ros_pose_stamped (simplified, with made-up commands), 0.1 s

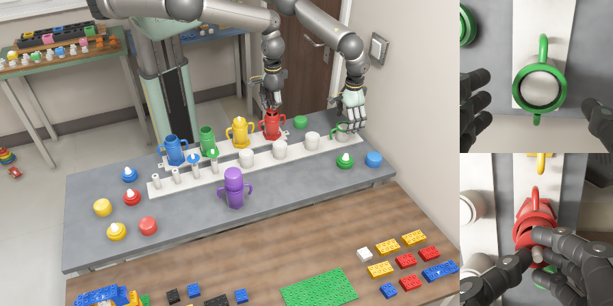R 497 127 157, 0 0 -100, -97 24 0, 7, tips 0 -12 144, 23 4 145, 0 13 147, -23 1 145. L 698 314 99, -1 0 -100, -93 36 0, 86, tips 0 52 145, 23 -50 146, 0 -51 147, -23 -51 146. Base. Camera 1294 -616 933, -61 41 -68, 61 79 -7
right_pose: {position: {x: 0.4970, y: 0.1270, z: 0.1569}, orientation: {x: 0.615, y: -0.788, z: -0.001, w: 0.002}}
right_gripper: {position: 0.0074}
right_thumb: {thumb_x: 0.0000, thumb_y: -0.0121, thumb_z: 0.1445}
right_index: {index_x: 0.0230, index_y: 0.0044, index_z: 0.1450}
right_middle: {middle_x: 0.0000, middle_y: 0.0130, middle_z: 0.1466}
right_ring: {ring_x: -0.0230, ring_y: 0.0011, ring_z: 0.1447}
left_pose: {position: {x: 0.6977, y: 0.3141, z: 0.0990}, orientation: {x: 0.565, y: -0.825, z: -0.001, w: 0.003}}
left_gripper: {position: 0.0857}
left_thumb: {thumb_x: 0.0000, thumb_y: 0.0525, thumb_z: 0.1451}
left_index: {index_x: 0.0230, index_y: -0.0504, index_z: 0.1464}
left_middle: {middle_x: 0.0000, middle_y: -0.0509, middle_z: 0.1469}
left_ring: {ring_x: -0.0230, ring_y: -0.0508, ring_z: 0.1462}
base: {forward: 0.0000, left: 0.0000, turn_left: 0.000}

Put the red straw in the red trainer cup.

right_pose: {position: {x: 0.4987, y: 0.1260, z: 0.1490}, orientation: {x: 0.615, y: -0.788, z: -0.009, w: 0.008}}
right_gripper: {position: 0.0000}
right_thumb: {thumb_x: 0.0000, thumb_y: -0.0074, thumb_z: 0.1429}
right_index: {index_x: 0.0230, index_y: 0.0048, index_z: 0.1452}
right_middle: {middle_x: 0.0000, middle_y: 0.0046, middle_z: 0.1436}
right_ring: {ring_x: -0.0230, ring_y: 0.0010, ring_z: 0.1447}
left_pose: {position: {x: 0.6980, y: 0.3141, z: 0.0988}, orientation: {x: 0.565, y: -0.825, z: -0.001, w: 0.003}}
left_gripper: {position: 0.0861}
left_thumb: {thumb_x: 0.0000, thumb_y: 0.0532, thumb_z: 0.1451}
left_index: {index_x: 0.0230, index_y: -0.0499, index_z: 0.1467}
left_middle: {middle_x: 0.0000, middle_y: -0.0511, middle_z: 0.1468}
left_ring: {ring_x: -0.0230, ring_y: -0.0511, ring_z: 0.1462}
